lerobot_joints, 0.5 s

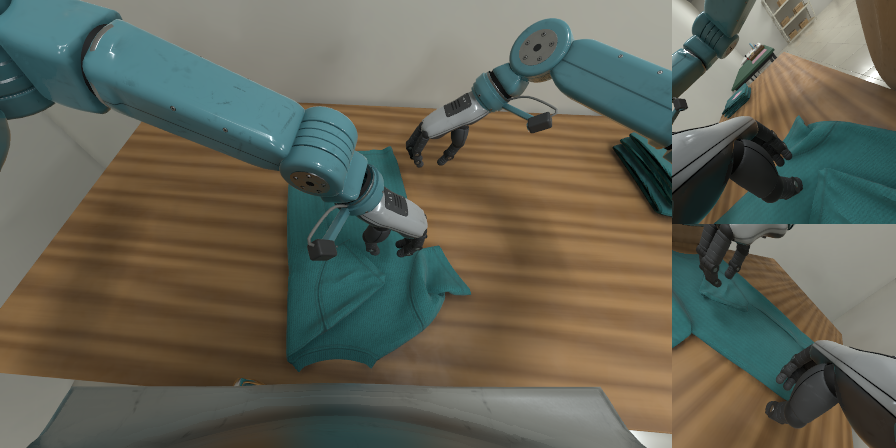R joints 91 44 -80 81 108 -69 -56, 563 -198 87, 3 -6 -100, 6 100 -6, 28, tips 15 25 124, 21 68 125, 4 69 125. L joints 115 12 -111 116 81 -33 22, 358 -87 87, 0 1 -100, -4 100 1, 28, tips 15 -25 125, 21 -68 125, 4 -69 125. Torso joints 225. Base. Head 0 58. Camera 172 0 464, 53 0 -85, 0 -100 0
{"right_j1.pos": 91.2, "right_j2.pos": 44.5, "right_j3.pos": -80.1, "right_j4.pos": 81.1, "right_j5.pos": 108.5, "right_j6.pos": -69.2, "right_j7.pos": -55.8, "right_grip.pos": 29, "right_thumb_x.pos": 15.0, "right_thumb_y.pos": 25.4, "right_thumb_z.pos": 124.0, "right_index_x.pos": 21.0, "right_index_y.pos": 68.3, "right_index_z.pos": 125.1, "right_middle_x.pos": 4.4, "right_middle_y.pos": 68.6, "right_middle_z.pos": 124.9, "left_j1.pos": 115.1, "left_j2.pos": 12.1, "left_j3.pos": -110.7, "left_j4.pos": 115.7, "left_j5.pos": 80.9, "left_j6.pos": -33.2, "left_j7.pos": 21.8, "left_grip.pos": 29, "left_thumb_x.pos": 14.9, "left_thumb_y.pos": -25.5, "left_thumb_z.pos": 124.6, "left_index_x.pos": 20.7, "left_index_y.pos": -67.9, "left_index_z.pos": 125.4, "left_middle_x.pos": 4.0, "left_middle_y.pos": -68.6, "left_middle_z.pos": 125.2, "t1.pos": 225.0, "forward.pos": 0.0, "left.pos": 0.0, "turn_left.pos": 0.0, "pan.pos": 0.0, "tilt.pos": 58.1}

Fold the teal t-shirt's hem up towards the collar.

{"right_j1.pos": 90.0, "right_j2.pos": 31.8, "right_j3.pos": -79.2, "right_j4.pos": 62.9, "right_j5.pos": 109.4, "right_j6.pos": -69.4, "right_j7.pos": -63.3, "right_grip.pos": 29, "right_thumb_x.pos": 15.1, "right_thumb_y.pos": 25.1, "right_thumb_z.pos": 124.1, "right_index_x.pos": 21.0, "right_index_y.pos": 68.5, "right_index_z.pos": 125.2, "right_middle_x.pos": 4.4, "right_middle_y.pos": 68.7, "right_middle_z.pos": 124.9, "left_j1.pos": 111.0, "left_j2.pos": -0.6, "left_j3.pos": -109.4, "left_j4.pos": 105.5, "left_j5.pos": 78.1, "left_j6.pos": -33.9, "left_j7.pos": 25.8, "left_grip.pos": 29, "left_thumb_x.pos": 15.2, "left_thumb_y.pos": -24.7, "left_thumb_z.pos": 124.5, "left_index_x.pos": 20.4, "left_index_y.pos": -68.2, "left_index_z.pos": 125.5, "left_middle_x.pos": 4.0, "left_middle_y.pos": -68.7, "left_middle_z.pos": 125.2, "t1.pos": 225.1, "forward.pos": 0.2, "left.pos": 0.0, "turn_left.pos": 0.0, "pan.pos": 0.0, "tilt.pos": 58.1}
